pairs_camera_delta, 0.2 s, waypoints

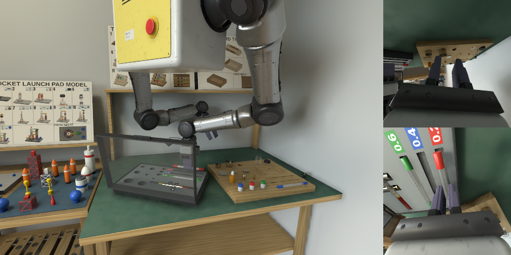R -15 171 876, -1 98 22, 25 -21 94, 10. L 118 49 1075, 39 90 -22, 91 -34 24, 26. Base. Camera 422, 2 -98 -22

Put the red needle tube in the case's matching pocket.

R: position x=+1 y=+11 z=+3 rotation rx=+0.0 ry=+0.1 rz=+0.0 grip=-2 | L: position x=+0 y=+0 z=+0
